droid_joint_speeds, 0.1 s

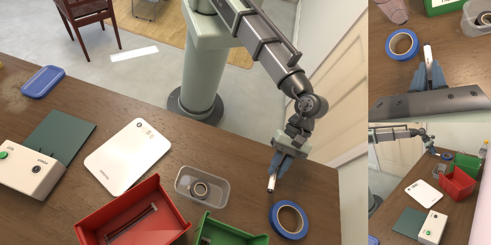R joints -95 90 123 114 -29 -61 -132, 66 849 74, 38 52 -76, 81 -58 0, 16. Camera 435 987 675, -18 -51 -84, -97 22 8

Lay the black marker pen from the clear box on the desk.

[-0.01, -0.10, -0.024, -0.024, 0.35, 0.40, -0.70, 0.89]
